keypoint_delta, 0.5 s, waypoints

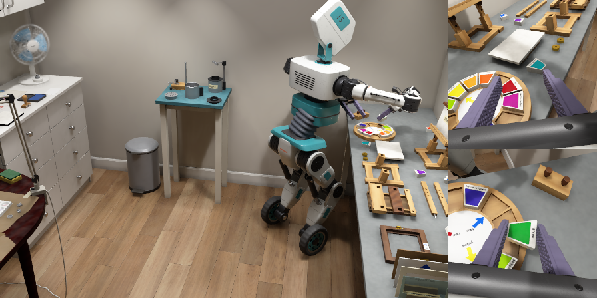R 973 1118 2669, -42 76 50, 66 -12 74, 47. L 800 1077 2573, 36 43 -83, -92 0 -39, 70. Base. Camera 1958, 1 45 89, 100 -1 0

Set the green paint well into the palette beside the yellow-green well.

R499508482505499507491501493 L500500500
